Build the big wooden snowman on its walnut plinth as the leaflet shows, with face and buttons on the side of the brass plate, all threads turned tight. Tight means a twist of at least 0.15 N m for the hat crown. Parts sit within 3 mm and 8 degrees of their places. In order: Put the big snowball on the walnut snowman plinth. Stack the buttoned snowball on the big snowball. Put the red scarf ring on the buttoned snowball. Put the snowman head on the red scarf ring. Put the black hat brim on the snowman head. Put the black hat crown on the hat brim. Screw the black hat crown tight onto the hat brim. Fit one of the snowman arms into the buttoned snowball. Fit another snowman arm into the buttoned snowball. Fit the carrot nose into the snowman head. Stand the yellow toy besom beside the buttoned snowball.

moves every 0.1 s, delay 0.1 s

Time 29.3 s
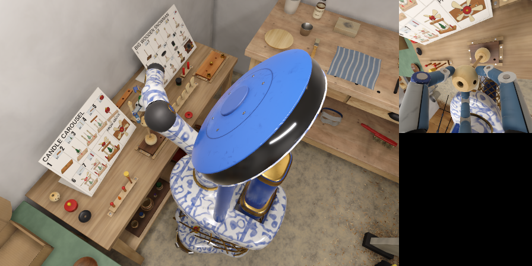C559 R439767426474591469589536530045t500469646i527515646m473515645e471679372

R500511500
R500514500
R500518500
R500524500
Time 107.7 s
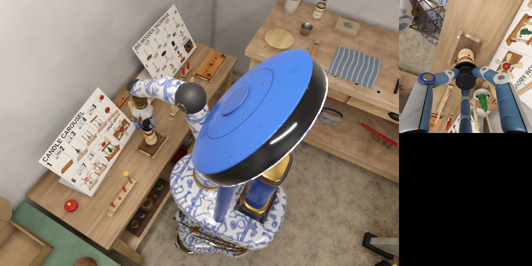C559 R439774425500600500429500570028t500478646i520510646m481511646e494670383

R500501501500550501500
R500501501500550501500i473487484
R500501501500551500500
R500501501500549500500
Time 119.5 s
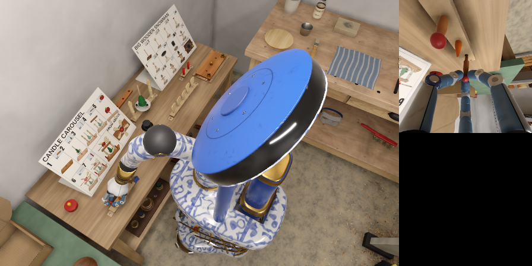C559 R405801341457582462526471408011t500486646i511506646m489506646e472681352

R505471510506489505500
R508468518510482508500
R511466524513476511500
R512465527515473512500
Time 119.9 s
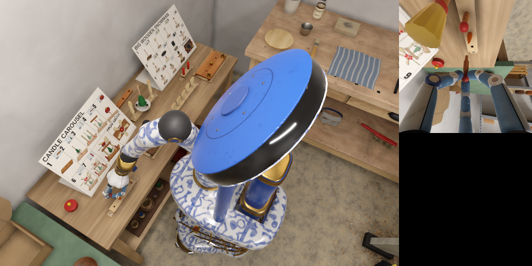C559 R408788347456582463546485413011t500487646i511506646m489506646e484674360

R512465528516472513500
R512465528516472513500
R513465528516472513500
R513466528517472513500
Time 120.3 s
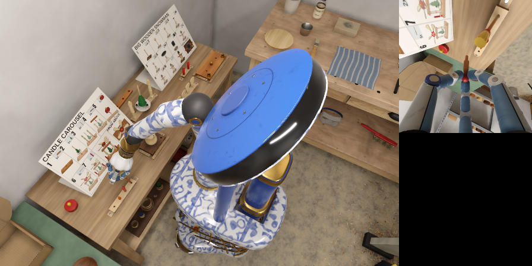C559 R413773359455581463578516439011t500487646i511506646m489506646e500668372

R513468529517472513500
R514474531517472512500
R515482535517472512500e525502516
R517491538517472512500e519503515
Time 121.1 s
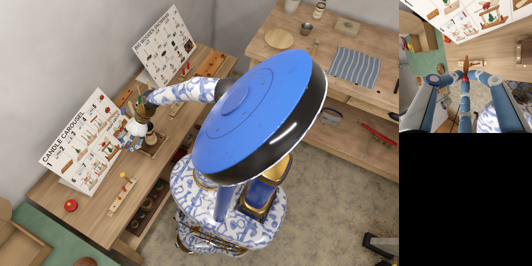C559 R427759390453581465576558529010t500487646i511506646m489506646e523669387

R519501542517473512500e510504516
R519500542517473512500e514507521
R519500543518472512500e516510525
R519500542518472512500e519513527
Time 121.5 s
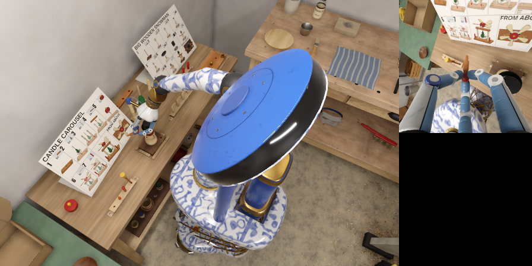C559 R436759411451580465539556573010t500487646i511506646m489506646e530672398

R519501542518473512500e522516529
R519504541518473512500e522519531
R518509539518473512500e522523532
R516516537518474511500e521526533
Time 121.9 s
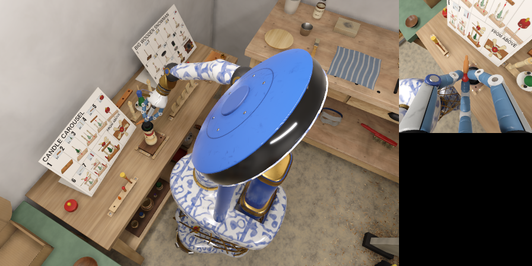C559 R443760426450580465500540592010t500487646i511506646m489506646e538678408

R516522535518474511500
R515525535518473512500
R515526534519473512500
R515526533519474511500
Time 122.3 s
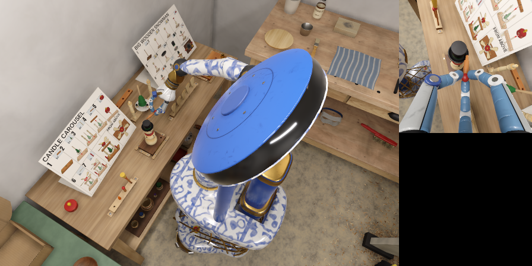C559 R450771444449579466453508588011t500487646i511507646m489506646e549696426

R514525531518475511500
R509525521515478509500
R502523507512484507500
R493520490507491504500
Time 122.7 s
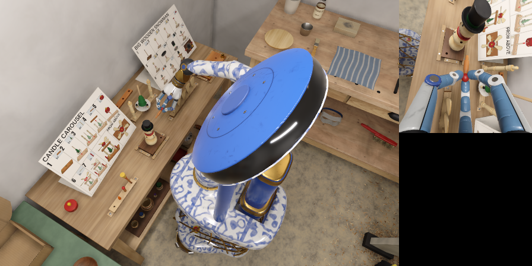C559 R454781453449579466430484569011t500487646i511507646m489506646e554707434

R488516479503497501500
R490510482
R495505490
R498502495500500500500
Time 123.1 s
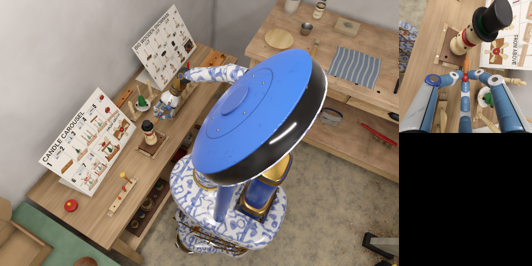C559 R450787446449579467427480565010t500487646i511507646m489506646e553709436

R498501496
hold
hold
hold
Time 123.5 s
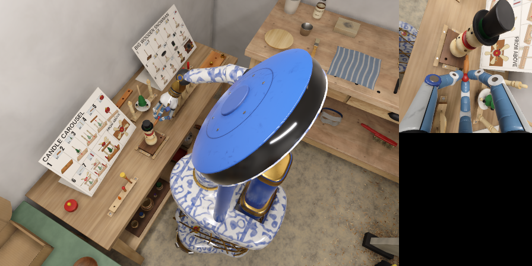C559 R450788445449579467427480565010t500487646i511507646m489506646e552709436

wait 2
R499500498500498499500
R499500495500497499500
R499500495499497499500
R499499495499497499500i487493493m513492492
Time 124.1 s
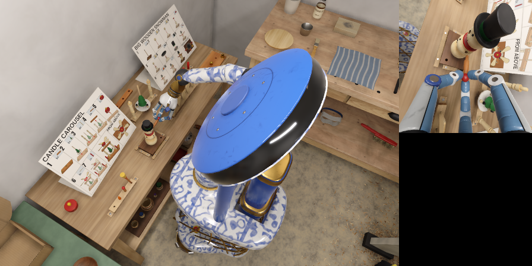C559 R449788444451580466425480563010t500487646i511507646m489506646e551709436

R499500497
R499500497500498499500
hold
hold
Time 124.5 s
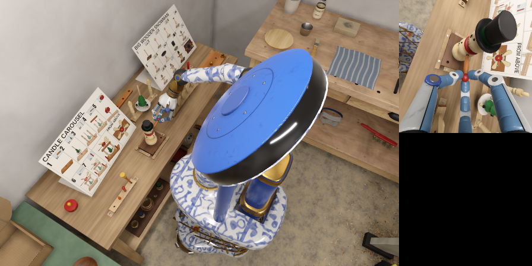C559 R449788442453580463422482560010t500487646i511507646m488506646e550709437

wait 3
R499500500
R498501500
R498502500
R499503499
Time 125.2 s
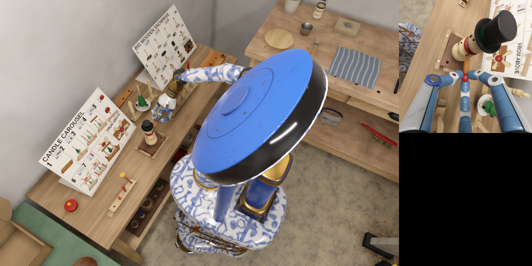C559 R449788442453580463422482560010t500487646i511507646m488506646e549709437

R499503499
R498502500
R498501500
R498501499
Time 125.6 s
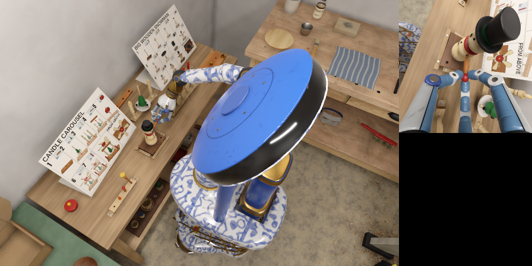C559 R448789442453580463422482560010t500487646i511507646m488506646e549710438

R499501497
R498502496
R497502495
R497502495
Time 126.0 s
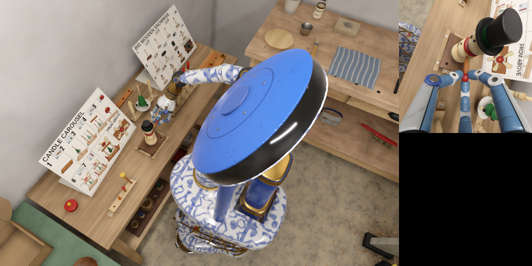C559 R447790440453580463422482560010t500486646i511507646m488506646e548709438

R498502496
R499501497m514494492
R499501498
hold
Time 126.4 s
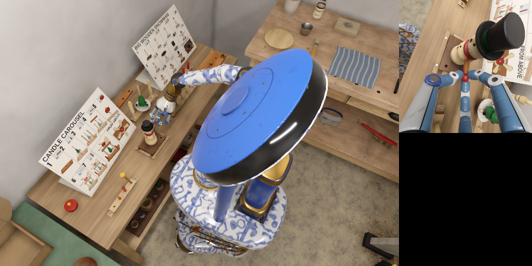C559 R446791439453580463422482560011t500487646i511507646m489506646e548709438

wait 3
Rt500505498i494496497m507496497
Rt500501500i499500500m501500500
Rt500499500i501500500m499500500
R499500499t500498500i501501500m499501500
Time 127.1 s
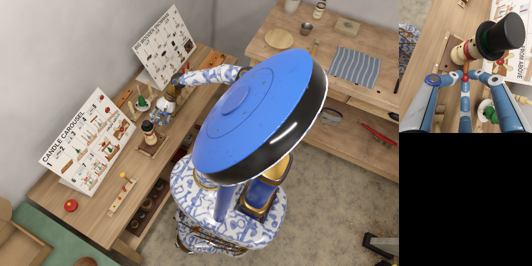C559 R446791439453580463422482560013t500486646i512507647m487507647e548709438

Rt500498499i502501499m499501499
Rt500497499i502501499m498501499
Rt500497500i503502500m497502500
Ri503502500m497502500
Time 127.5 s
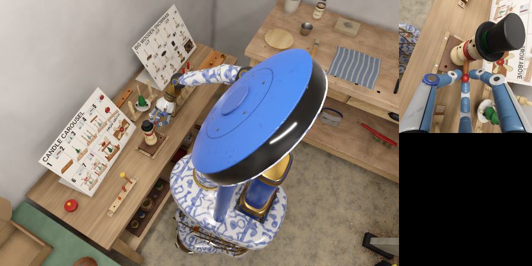C559 R446791439453580463422482560017t500483646i514508646m486508646e547709438

hold
Rt500499500i502501500
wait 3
R502497502
R505492504
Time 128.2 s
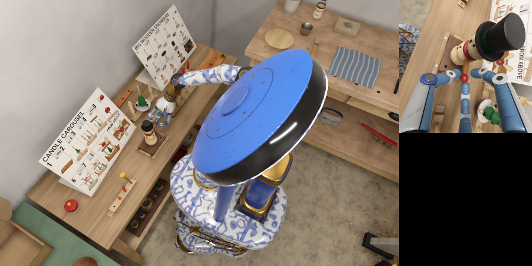C559 R446791439453580463422482560023t500481646i517510646m483510646e548709438

R511481508
R517473510
R521475506
R522481498
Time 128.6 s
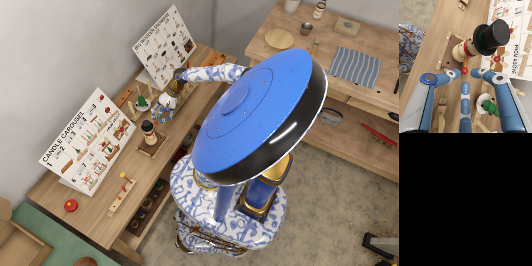C559 R452782442453580464422482560023t500481646i517510646m483510646e554706433

R521496484
R519508473
R514510476
R508507486
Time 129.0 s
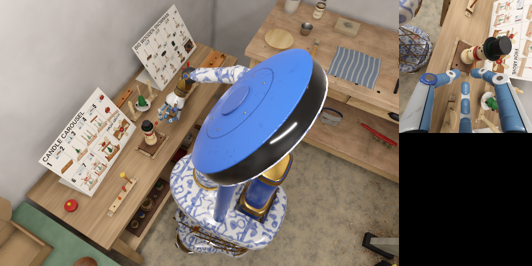C559 R461781435453580464422482560023t500481646i517510646m483510646e561704425

R503503494
hold
R500500500
hold
hold
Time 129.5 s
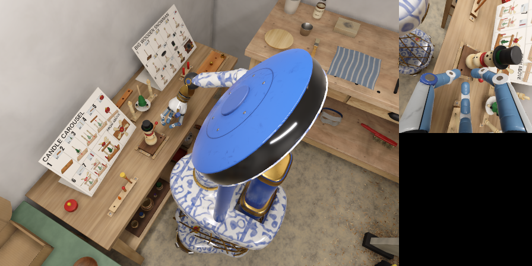C559 R462783432453580463422482560023t500481646i517510646m483510646e562704425

B498503500
B495509500
B491515500
B487521500
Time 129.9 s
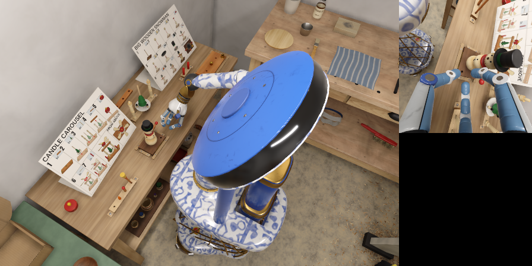C559 R462783430453580463422482560023t500481646i517510646m483510646e562704423

B483527500
B481531500
B479535500
B477538500
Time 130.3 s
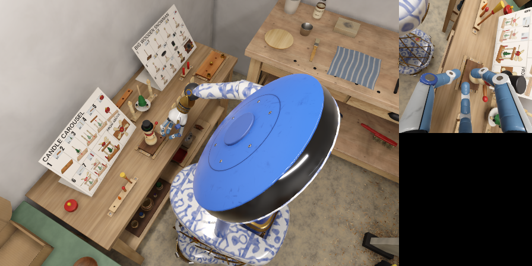C559 R463783413453580463422482560023t500481646i517510646m483510646e563704405

B475540500
B475541500
B475541500
B476540500
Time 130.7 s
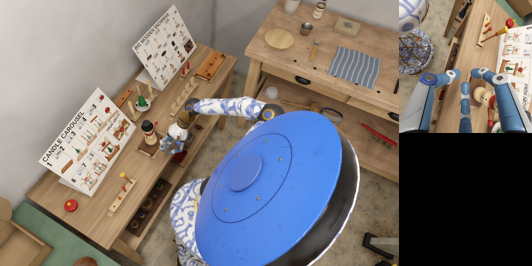C559 R464783395453580463422482560023t500481646i517510646m483510646e564704390

B477537500
B479534500
B482530500
B485525500
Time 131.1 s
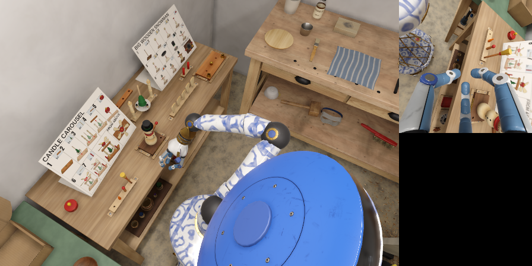C559 R466783375453580463422482560023t500481646i517510646m483510646e565704367

B488519500
B492513500
B496507500
hold
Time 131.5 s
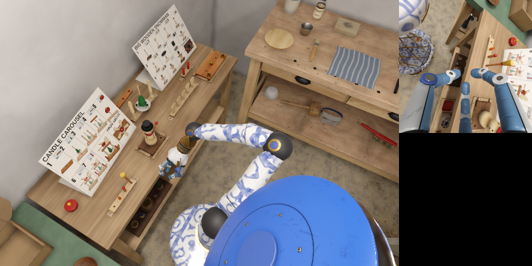C559 R466783368453580463422482560023t500481646i517510646m483510646e566704360

hold
hold
hold
hold
R499496501501500501500
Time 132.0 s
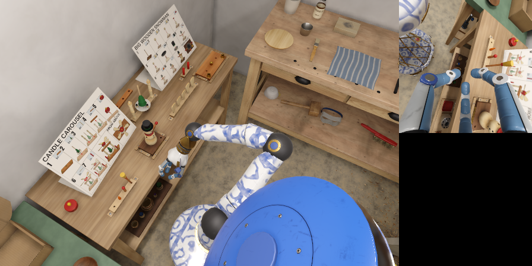C559 R466783368453580463422482560023t500481646i517510646m483510646e566704360

R498487503504499504500e502493491
R496476506509498507500e504486482
R494466507513496509500e504481474
R492457506517494511500e504477466
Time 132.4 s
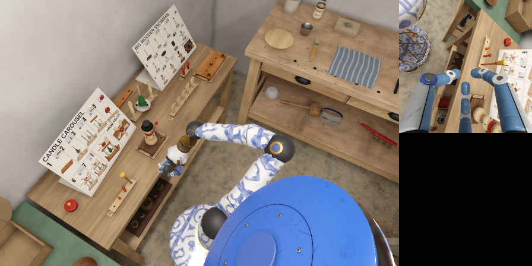C559 R464775370448580470423471556023t500481646i517510646m483510646e567699353

R490451504521493512500e502473458
R487448500525491512500e497470453
R483449495527488510500e490469449
R479455490528486507500e481469448
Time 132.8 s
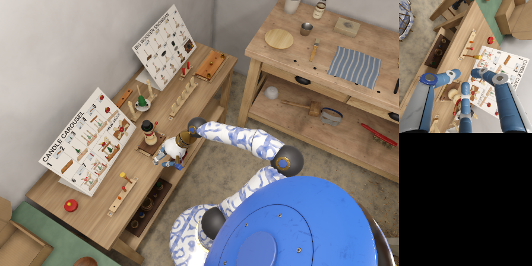C559 R460757372439578486424446537023t500481646i517510646m483510646e566689338

R474465487529485505500e473471450
R469478485528484502500e465473454
R466492484525483499500e457476462
R465505485522483496500e453480471
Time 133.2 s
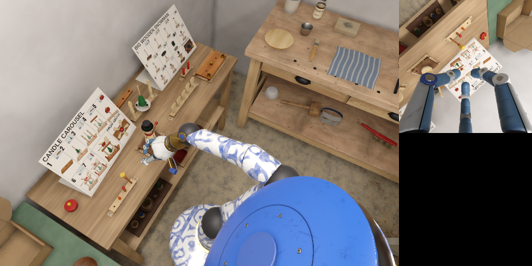C559 R450741367435575505424435494024t500481646i517510646m483510646e555676317

R467516487519484495500e452484480
R471524489515485494500e454488488
R475529491512486494500e457492496
R479531492509487495500e462495502
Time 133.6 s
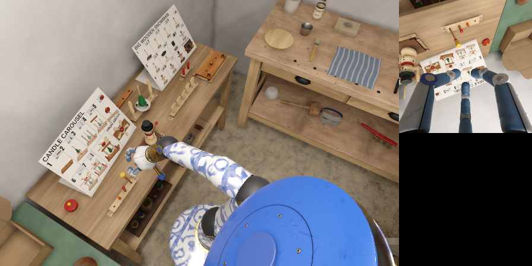C559 R434749361439579512426450456024t500481646i517510646m483510646e529668307

R484530494506489496500e468497506
R489525495504492497500e475499507
R493519496502494497500e482500507
R496513497501496498500e488500505
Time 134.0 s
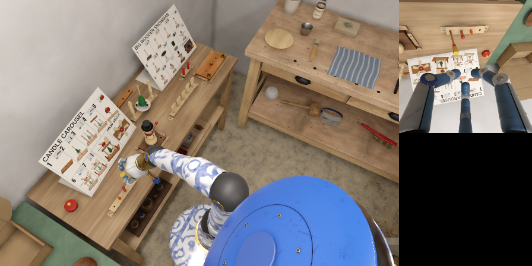C559 R428760358442581510430458442024t500481646i517510646m483510646e519667309

R498507499
hold
hold
R496500498500503499500t500498500i501500500m499501500
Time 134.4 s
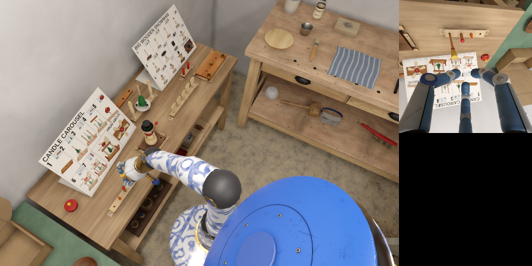C559 R427764358443582509432460439024t500481646i517510646m483510646e516667310

R491500497500506498500
R487503496500511497500
R484507495500515496500
R483510494501517495500
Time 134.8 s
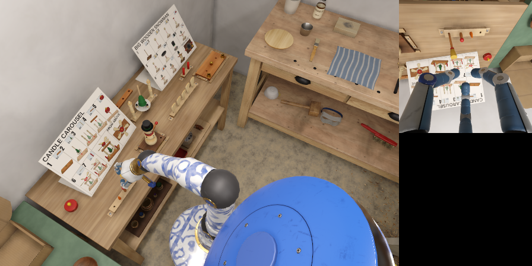C559 R423765356448584515423462448026t500479646i518510646m482511646e513667311

R486515495501518496500
R491521497502519497500
R494524498502519497500
R495528499502521497500e467507505
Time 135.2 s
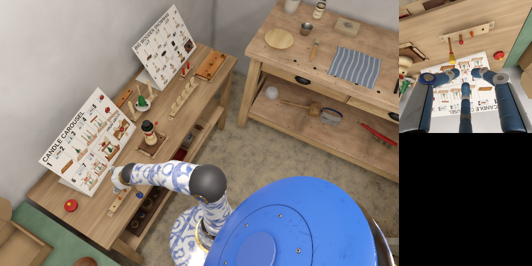C559 R419772355458586527412467467026t500479646i518510646m482511646e506668315

R495535499504526498500e455511499
R494540498506528498500e446517494
R494542498508529499500e441523491
R496538499508526500500e447525489
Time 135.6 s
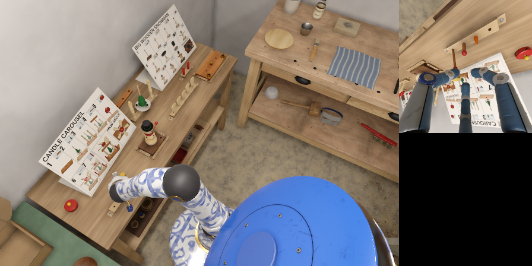C559 R416789354477586546404472503026t500479646i518510646m482511646e481676314

R498524499505517501500
R500512500502508500500
R501505500501504500500
R500504500501503500500
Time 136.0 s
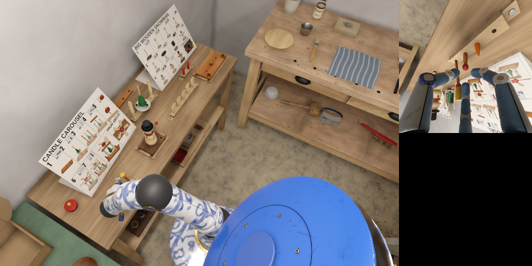C559 R416798354487582555407471521026t500479646i518510646m482511646e472681312

hold
hold
hold
hold
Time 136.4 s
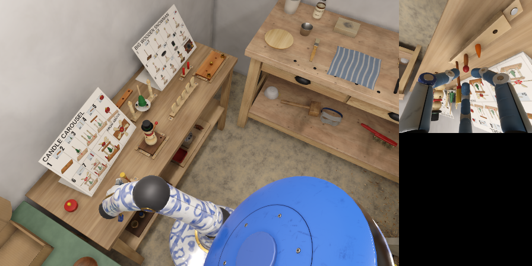C559 R416799354489582556407471523026t500479646i518510646m482511646e470682311

hold
R500502501
R499504502
R498508504
R498512507
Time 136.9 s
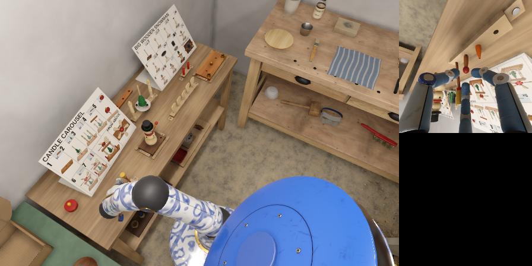C559 R416800355489582556407471523026t500479646i518510646m482511646e470682312

R498513508
R499510507
R499506504
hold
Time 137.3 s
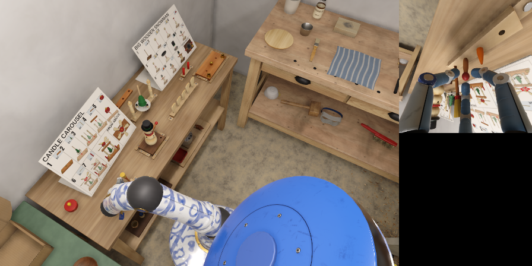C559 R415805358489582556407471524026t500479646i518510646m482511646e465685312

R500501501
hold
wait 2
Rt500504500i496498500m503498500
hold
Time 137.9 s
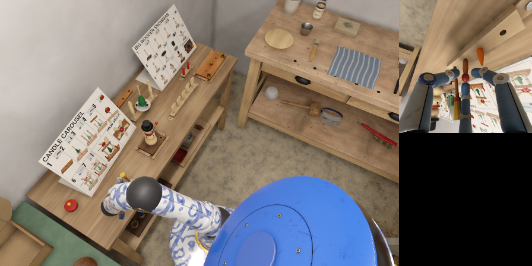C559 R415806358489582556407471523026t500479646i518510646m482511646e465686312

Ri496498500m503498500
Rt500504500i496498500m504498500
Ri496498500m504498500
Rt500504500i496498500m504497500
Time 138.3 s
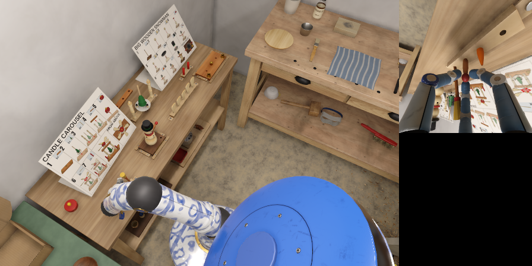C559 R415806358489582556407471523017t500483646i514508646m486509646e465686312

Rt500502500i498499500m500499500
Rt500503498i495497497m505497497
Rt500506497i490494494m510494494
Rt500509495i487492492m514492492
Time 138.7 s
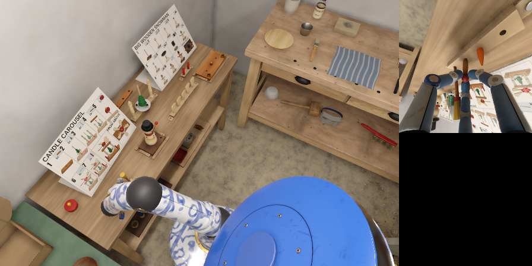C559 R415806358489582556407471523012t500486646i512507646m487507646e465686312

Ri488493493
hold
Rt500509496
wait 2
R500495500
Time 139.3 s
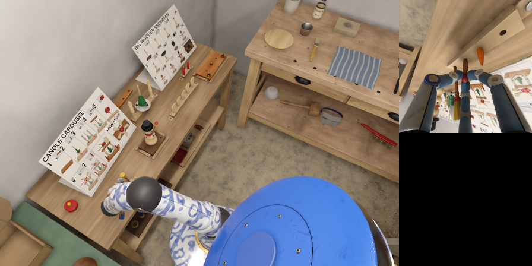C559 R415806358489582556407471523011t500486646i511506646m488507646e465686312

R500488500
R501475499
R501463499
R501455500
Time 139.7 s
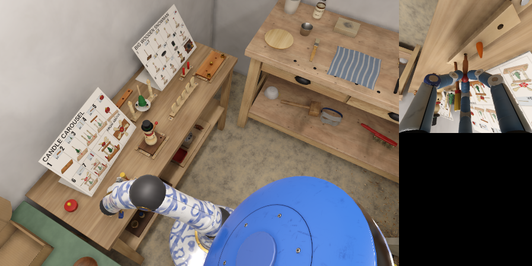C559 R415798358489582556407471523011t500486646i511506646m488507646e472680313

R500452501
R500452502500499499500
R501453504501497497500
R503459511502491492500
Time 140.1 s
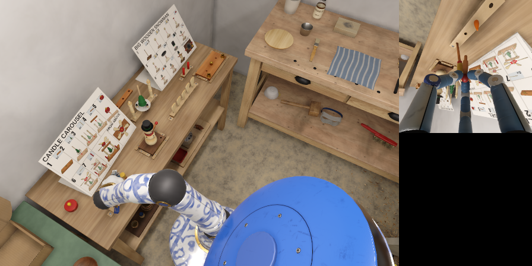C559 R415780358488582556407471522011t500486646i511506646m488507646e483675313

R505466519503485488500
R507474526505479484500
R509479530506476481500
R510486534505475479500
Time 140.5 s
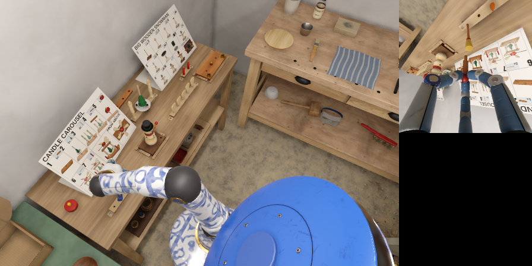C559 R417765365489581557401487501011t500486646i511506646m488507646e492671315

R510493537505474478500
R511498538505474478500
R511500538505474479500
R511505536505474479500
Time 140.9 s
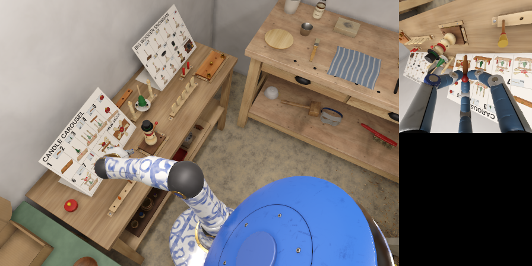C559 R421761381492580560409519463011t500486646i511506646m488507646e493671318

R509511532505474478500
R507521526504474478500
R505530520504475478500
R505536517504475477500
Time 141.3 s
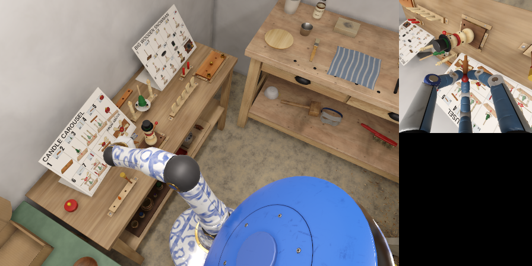C559 R425768396494578563445550433011t500486646i511506646m488507646e487674325

R505538515504475477500
R504536514503476479500
R503532513503479481500
R502521508502486487500
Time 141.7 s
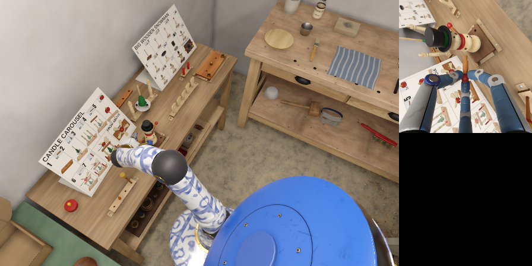C559 R427781403496576565486564424011t500486646i511506646m488507646e480679330

R501510503501493494500
R502504502501496497500m512494493
R501503501
R500502501
